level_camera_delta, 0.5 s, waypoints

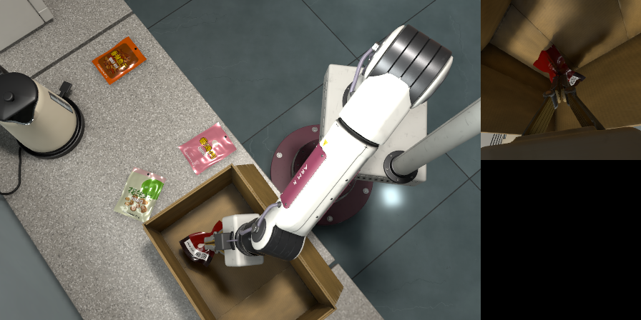R -62 980 61, -46 89 1, 8 6 -100, 2. Camera 1966, 0 97 25, 100 0 0

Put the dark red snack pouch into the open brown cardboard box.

R498576498504502494501
